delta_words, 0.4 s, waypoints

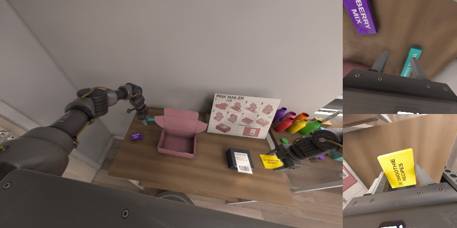R 579 674 214, -12 99 2, -8 1 -100, 75. L -192 704 531, 12 99 -2, 6 1 100, 59. Base. Camera 772, 0 76 65, 100 0 0

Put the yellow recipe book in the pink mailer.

R left 152 up 18 away 42 cw 2 close 5 L away 1
